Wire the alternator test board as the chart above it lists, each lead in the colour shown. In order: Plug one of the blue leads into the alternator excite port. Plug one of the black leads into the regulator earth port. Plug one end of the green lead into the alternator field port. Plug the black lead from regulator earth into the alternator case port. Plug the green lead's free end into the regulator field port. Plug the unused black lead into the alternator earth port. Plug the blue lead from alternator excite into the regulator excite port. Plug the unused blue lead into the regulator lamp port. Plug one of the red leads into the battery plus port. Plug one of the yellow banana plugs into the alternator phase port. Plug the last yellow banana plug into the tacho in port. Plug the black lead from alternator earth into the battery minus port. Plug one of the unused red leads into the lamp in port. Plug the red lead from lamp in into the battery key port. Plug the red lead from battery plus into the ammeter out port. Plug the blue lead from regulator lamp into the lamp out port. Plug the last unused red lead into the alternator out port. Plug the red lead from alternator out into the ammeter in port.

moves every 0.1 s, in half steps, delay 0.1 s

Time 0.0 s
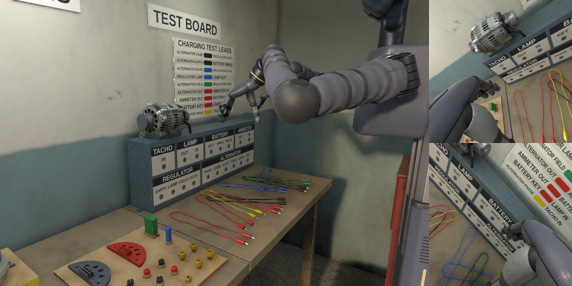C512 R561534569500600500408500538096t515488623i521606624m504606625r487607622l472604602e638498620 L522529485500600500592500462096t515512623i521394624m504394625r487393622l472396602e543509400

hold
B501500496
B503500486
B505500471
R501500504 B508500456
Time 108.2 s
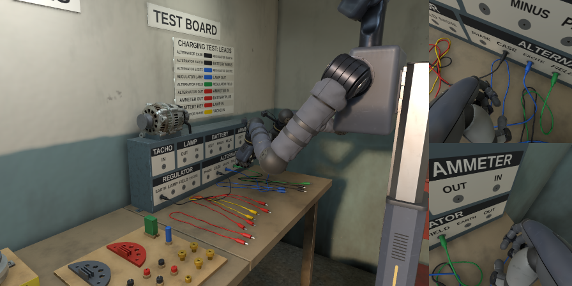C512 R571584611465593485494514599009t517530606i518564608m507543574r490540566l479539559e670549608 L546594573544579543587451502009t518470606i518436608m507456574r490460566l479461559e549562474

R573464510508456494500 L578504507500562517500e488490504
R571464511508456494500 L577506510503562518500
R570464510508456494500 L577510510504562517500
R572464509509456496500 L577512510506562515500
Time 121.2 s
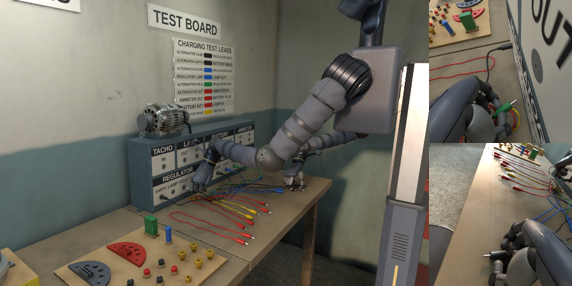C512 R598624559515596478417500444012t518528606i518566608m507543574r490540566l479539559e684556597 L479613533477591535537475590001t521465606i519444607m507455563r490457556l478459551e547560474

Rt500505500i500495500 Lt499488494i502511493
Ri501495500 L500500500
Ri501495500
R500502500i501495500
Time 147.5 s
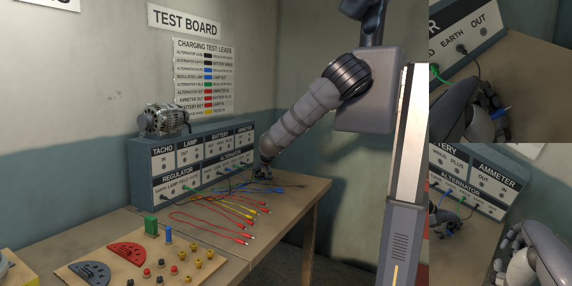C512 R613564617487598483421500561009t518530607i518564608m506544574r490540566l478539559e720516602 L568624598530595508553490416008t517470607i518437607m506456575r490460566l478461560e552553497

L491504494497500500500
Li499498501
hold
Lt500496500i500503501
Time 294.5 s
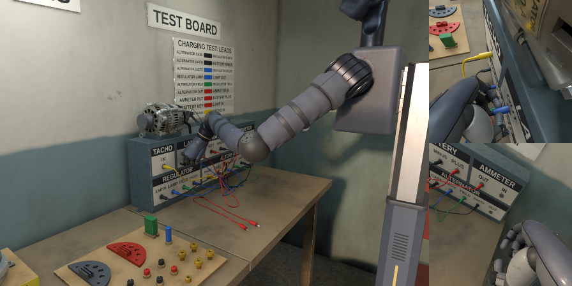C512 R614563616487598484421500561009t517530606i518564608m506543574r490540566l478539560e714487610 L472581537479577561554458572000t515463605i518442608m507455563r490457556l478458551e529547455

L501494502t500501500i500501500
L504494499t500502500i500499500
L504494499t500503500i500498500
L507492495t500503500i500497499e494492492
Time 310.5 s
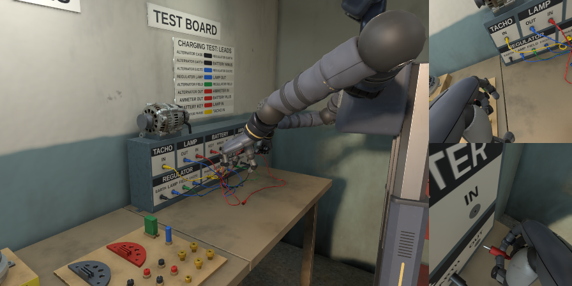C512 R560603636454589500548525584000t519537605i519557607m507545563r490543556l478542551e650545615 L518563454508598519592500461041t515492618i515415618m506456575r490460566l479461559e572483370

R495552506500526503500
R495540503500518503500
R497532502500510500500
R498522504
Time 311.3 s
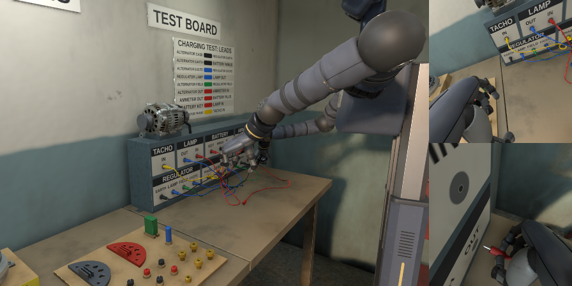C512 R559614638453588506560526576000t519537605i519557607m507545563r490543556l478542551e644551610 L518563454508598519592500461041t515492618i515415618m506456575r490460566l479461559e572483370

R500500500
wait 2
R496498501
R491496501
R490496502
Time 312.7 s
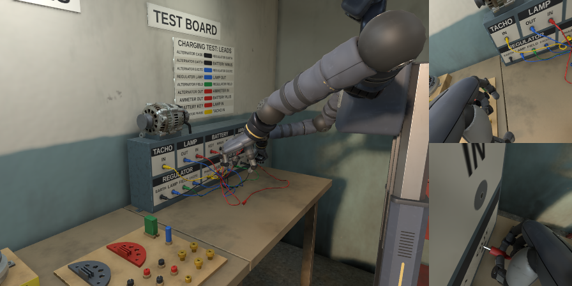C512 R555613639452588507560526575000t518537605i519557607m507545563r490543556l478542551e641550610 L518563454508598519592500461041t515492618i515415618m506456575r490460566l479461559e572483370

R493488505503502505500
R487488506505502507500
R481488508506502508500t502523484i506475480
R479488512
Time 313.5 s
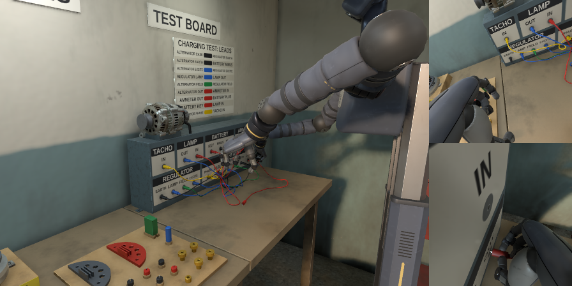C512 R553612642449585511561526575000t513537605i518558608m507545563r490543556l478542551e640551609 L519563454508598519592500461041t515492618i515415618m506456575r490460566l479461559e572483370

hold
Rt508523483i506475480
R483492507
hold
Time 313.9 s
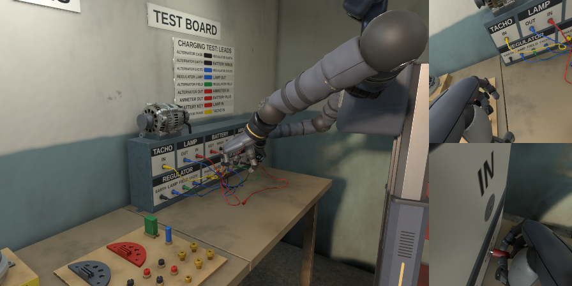C512 R553612642449585511561526575000t513538605i518558608m507545563r490543556l478542551e639551609 L519563454508598519592500461041t515492618i515415618m506456575r490460566l479461559e572483370

R484492501
R486492498
R484490499
R484488501
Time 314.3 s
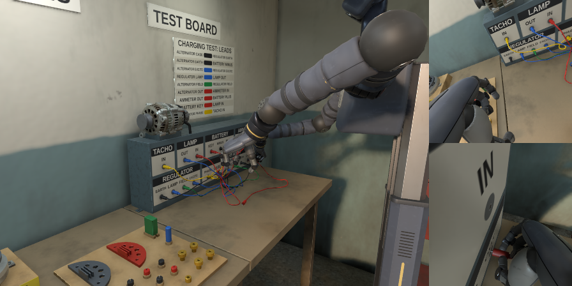C512 R552612641449585511561526575000t514538605i518558608m507545563r490543556l478542551e640551609 L518563454508598519592500461041t515492618i515415618m506456575r490460566l479461559e572483370

R482488505
R481492508
R480496507502498503500
R482500505
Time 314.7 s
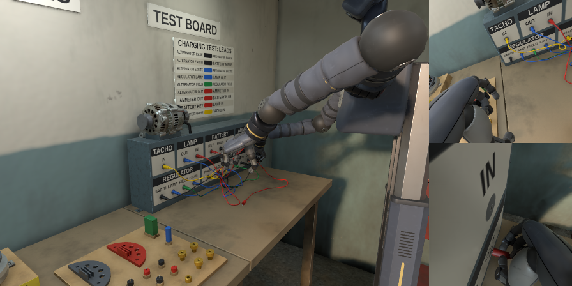C512 R552611642449585511560526575000t514538605i518558608m507545563r490543556l478542551e639551609 L519563454508598519592500461041t515492618i515415618m506456575r490460566l479461559e572483370

R482498503
R481498501
R482496503
R485494503
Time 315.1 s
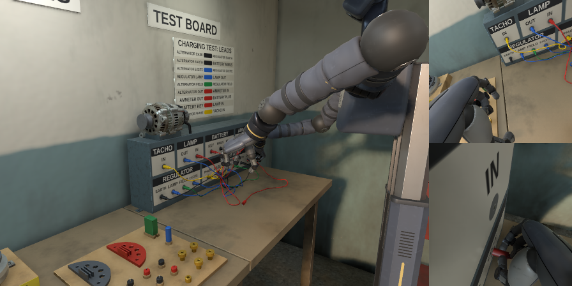C512 R552611642449585512561526575000t514538605i518559608m507545563r490543556l478542551e638551609 L519563454508598519592500461041t515492618i515415618m506456575r490460566l479461559e572483370

hold
hold
hold
R490494500t503512493i503485492
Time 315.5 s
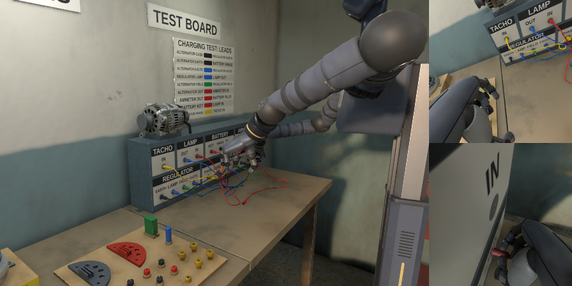C512 R552611642449585512561526575000t514538605i518559608m507545563r490543556l478542551e639551609 L519563454508598519592500461041t515492618i515415618m506456575r490460566l479461559e572483370

R495494493t500501500i500499500
R497496492t500499500i500501500
R497496492t500497500i500502500
R501494492t500496500i500502499
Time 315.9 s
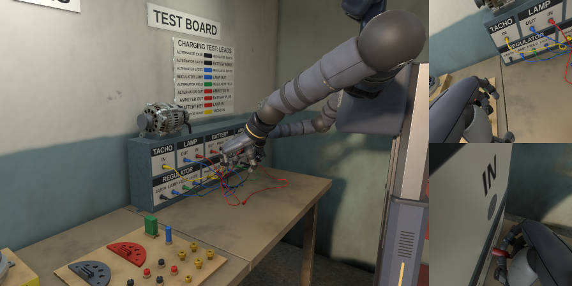C512 R552611641448585512560526576003t514536605i518562609m507545563r490543556l478542551e640551609 L518563454508598519592500461041t515492618i515415618m506456575r490460566l479461559e572483370

R506492491t500492501i499505498m500499503r500499502l500499501
R514484488t502493502m500499507r501497503l501498505e514490510
R523476484t502495501m500498507r500499505l500499503
R530466479500498500500m500500506r500499503l501498503
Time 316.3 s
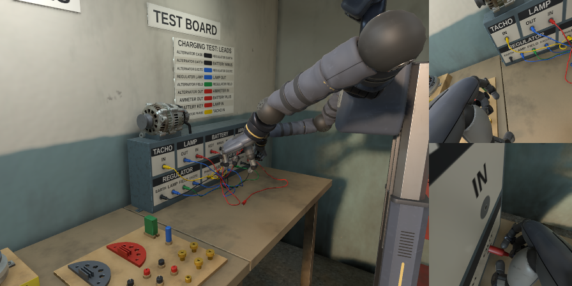C512 R554607639448585511560526576012t516528606i517567608m507544569r490541559l478540555e643549611 L518563454508598519592500461041t515492618i515415618m506456575r490460566l479461559e572482370

R534458472500494497500t501499500i500499500m500500504r500500502l501498503 L501500502
R540450463500488497500m500500503r500500502
R542444451500484497500t501500500r500500502
R541440440501478494500r500500502l500500502e543466524 L500498497
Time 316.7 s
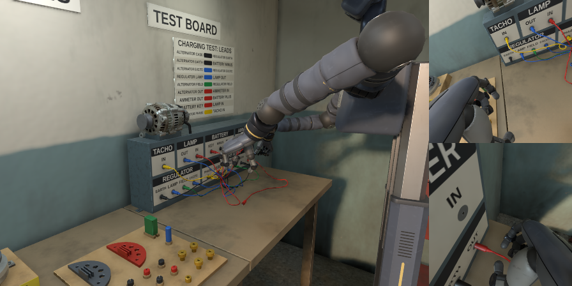C512 R563597631449585508554525580012t517528606i517566608m507543573r490541562l479538558e653545614 L518564454508598519592500461041t515492618i515415618m506456575r490460566l479461559e572483370

R538440432503474493500r500500502e535466522
R529444423503472493500r500500502e524474517 L500500500
R522450416503470493500r500500502l500501501e511484509
R511456412504470495500e496498501
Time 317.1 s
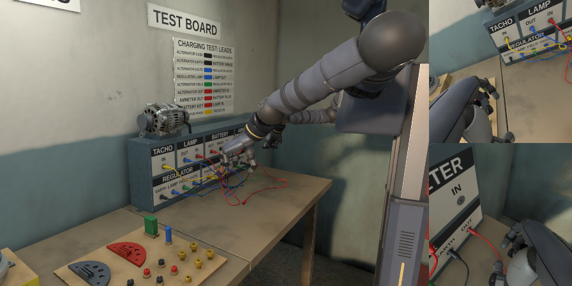C512 R569585614452588500538521590012t517528606i517566608m507543574r490541565l479539559e658539618 L518563454508598519592500461041t515492618i515415618m506456575r490460566l479461559e572483370

R504464407504472495500m500500501e481512494
R493474402504472495500e464526486
R485480401504470495500
R477490404505470494500
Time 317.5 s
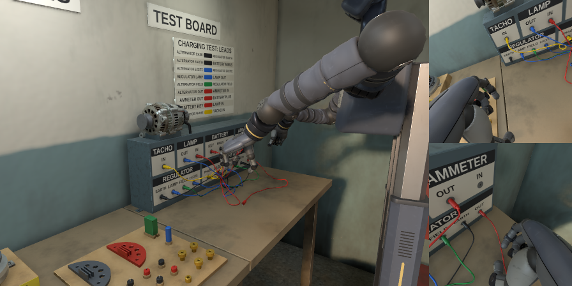C512 R569579594456589493518517597012t517528606i517566608m507543574r490541566l478539560e651544615 L518563454508598519592500461041t515492618i515415618m506456575r490460566l479461559e572483370

R471496403504472495500
R465504405504472495500e432536465
R464510406505470497500e430530463
R459516409505470497500e433528459
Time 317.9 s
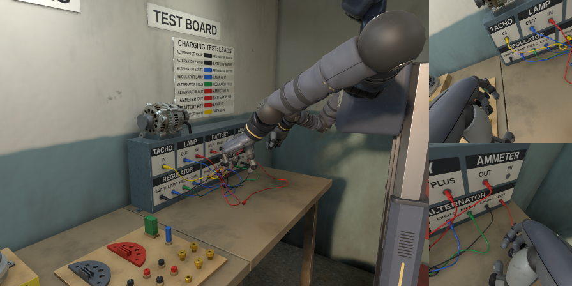C512 R562579573461591487498513599012t517528606i517566608m507543574r490541566l478539560e637552607 L518563454508598519592500461041t515492618i515415618m506456575r490460566l479461559e572483370

R458522412505472497500e438526456
R455526414506472498500e442520455
R454532417506472498500e445516456
R454538420506472498500e449514455
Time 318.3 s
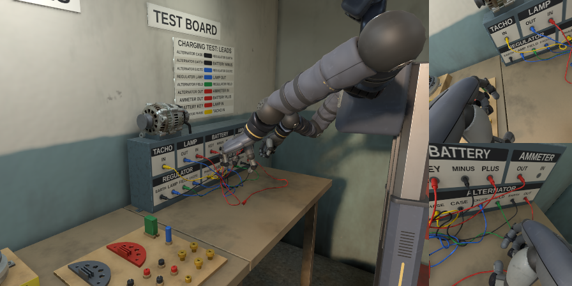C512 R553585554467593484477508597012t517528606i517566608m507543574r490541566l478539560e624557598 L518563454508598519592500461041t515492618i515415618m506456575r490460566l479461559e572483370

R452542424506472498500e453512457
R453548426506470498500e459510458
R454554430506470498500e463508460
R458558437504472499500e469506463
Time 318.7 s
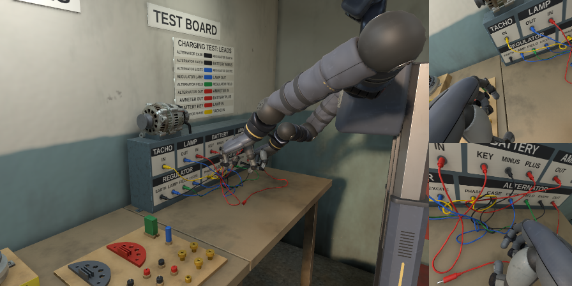C512 R543595538472594483457504590012t517528606i517566608m507543574r490541566l478539560e614559588 L518563454508598519592500461041t515492618i515415618m506456575r490460566l479461559e572483370

R462558446504474499500e475504468
R470556457506478501500e483504475
R478554469504480502500
R486546480503486500500
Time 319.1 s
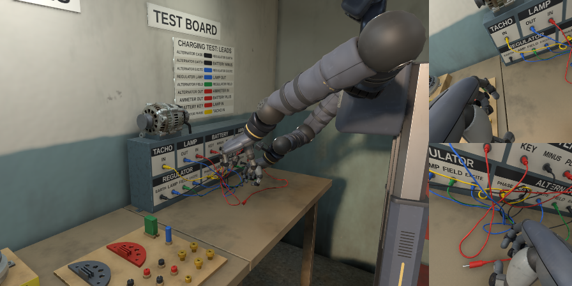C512 R536608528475595482442500581012t517528606i517566608m507543574r490541566l478539560e610560582 L518564454508598519592500461041t515492618i515415618m506456575r490460566l479461559e572483370

R492536486500492500500
R496526491500496500500
R499516496
R499506498
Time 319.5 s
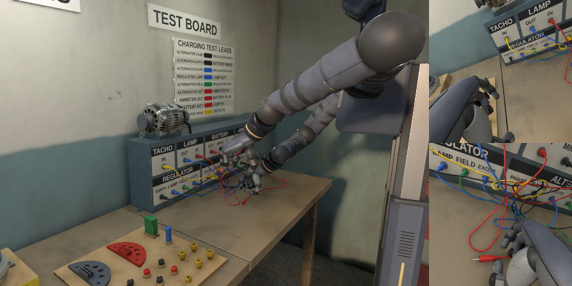C512 R535614526476595481439500579012t517528606i517566608m507543574r490541566l478539560e610561580 L518563454508598519592500461041t515492618i515415618m506456575r490460566l479461559e572483370

hold
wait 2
R501510504
R500520507500502500500
R499528508
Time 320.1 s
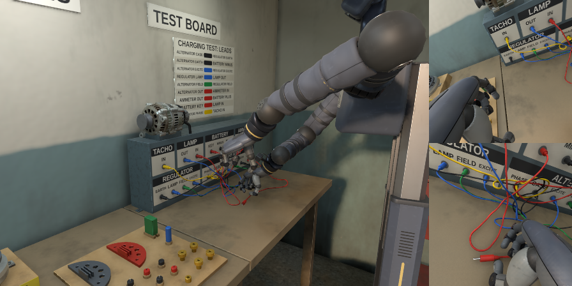C512 R535615526476595481439500579012t517528606i517566608m507543574r490541566l478539560e610562579 L518563454508598519592500461041t515492618i515415618m506456575r490460566l479461559e572483370

R498528504500502500500e499502496
R497528502500502500500
R496524501
R499518498
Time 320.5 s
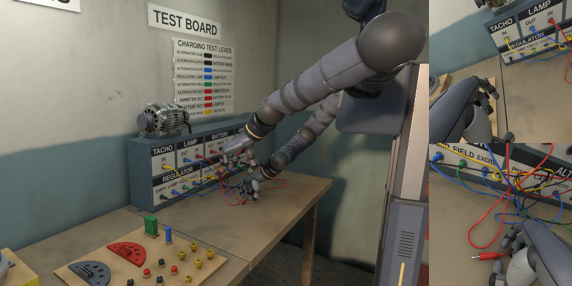C512 R534621527475595482440500580012t517528606i517566608m507543574r490541566l478539560e610563578 L518563454508598519592500461041t515492618i515415618m506456575r490460566l479461559e572483370

R500512497
R505506494
R511502492
R513500491
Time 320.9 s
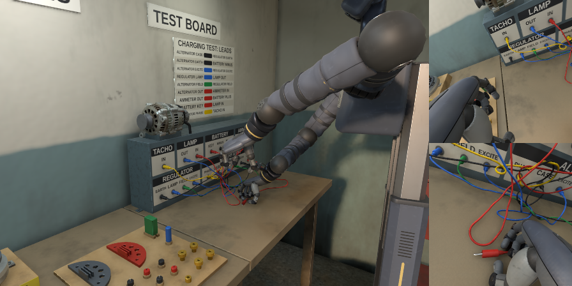C512 R534624526475595482440500580012t517528606i517566608m507543574r490541566l478539560e611563577 L518563454508598519592500461041t515492618i515415618m506456575r490460566l479461559e572483370

R513500491
R510500490
R507500493
hold
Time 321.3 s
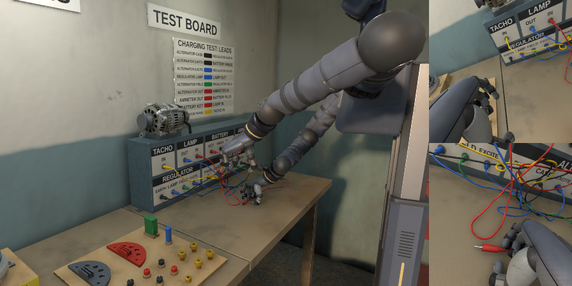C512 R537624524475595482440500580012t517528606i517566608m507543574r490541566l478539560e612564576 L518563454508598519592500461041t515492618i515415618m506456575r490460566l479461559e572483370

hold
hold
R496500501
R490500500
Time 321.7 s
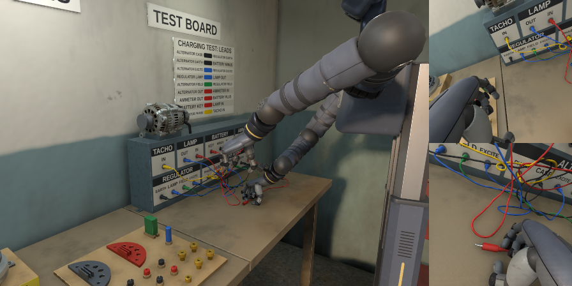C512 R537624524475595482440500580012t517528606i517566608m507543574r490541566l478539560e612564576 L518563454508598519592500461041t515492618i515415618m506456575r490460566l479461559e572483370

R487500495
R487500492
R490500492
R494500495498500501500
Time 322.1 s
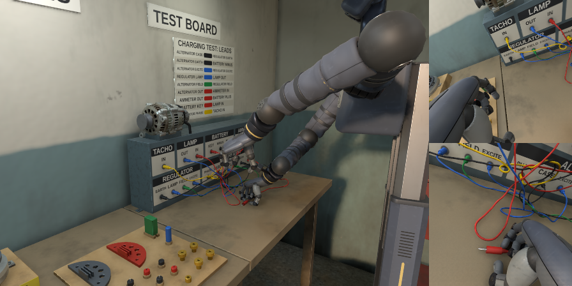C512 R534624523475595482440500580012t517528606i517566608m507543574r490541566l478539560e610564574 L518563454508598519592500461041t515492618i515415618m506456575r490460566l479461559e572483370

R498500497
hold
Rt500504500i500496500
Rt500505500i500495500
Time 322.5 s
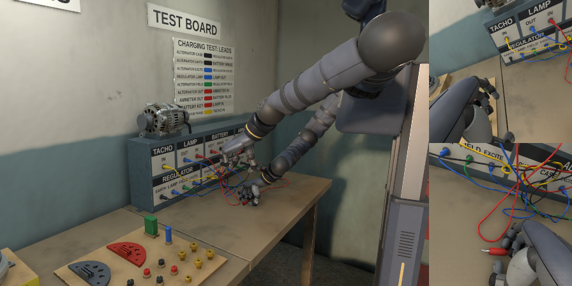C512 R534624522475595481440500580012t517528606i517566608m507543574r490541566l478539560e610564574 L518563454508598519592500461041t515492618i515415618m506456575r490460566l479461559e572483370

hold
Ri500495500
Rt500501500i500495500
Rt500502500i500495500
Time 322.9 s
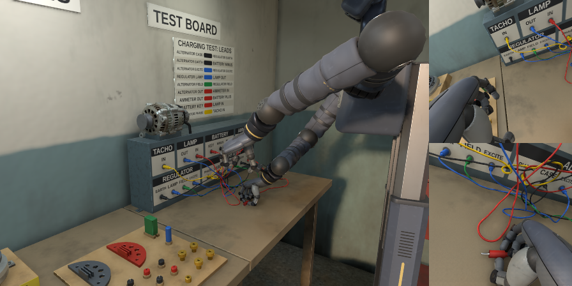C512 R534624522475595481440500580004t517533606i518560608m507543574r490541566l478539560e610564574 L518563454508598519592500461041t515492618i515415618m506456575r490460566l479461559e572483370

Rt501503498i501496498m500500499
Rt502514492i503487491m500500497r500500498l501500498
Rt503523485i505479484r500500497
Rt503524484i505479484m500500497l501500497
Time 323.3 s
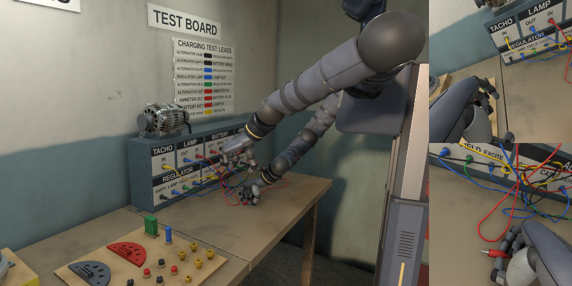C512 R534624522475595481440500580000t518535605i519557606m507543572r490541564l479539559e610564574 L518563454508598519592500461041t515492618i515415618m506456575r490460566l479461559e572483370

Rt503525483i505477484m500500497r500500497
Rm500500497r500500497l501500497
Rm500500497r500500497
Ri505476482m500500497r500500497l500500498
